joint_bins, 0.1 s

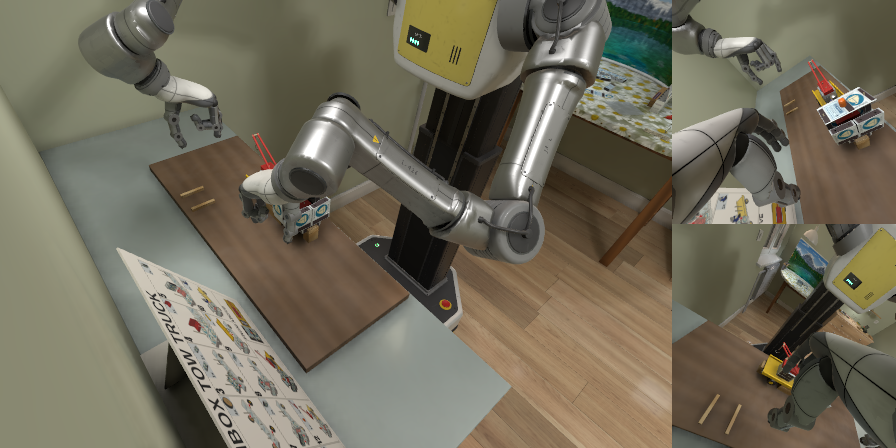R joints 83 42 -80 77 124 -103 -122, 619 -184 1069, 0 0 -100, -99 10 0, 38, tips 12 13 134, 16 88 136, 7 47 80, -11 44 71. L joints 40 28 -24 106 68 -90 -25, 620 96 1036, 0 -1 -100, -18 98 -1, 60, tips 12 -13 134, 25 -89 136, 7 -89 136, -11 -43 71. Torso joints 843. Base. Camera 879 523 1535, -49 -51 -70, -77 64 7

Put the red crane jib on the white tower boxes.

done
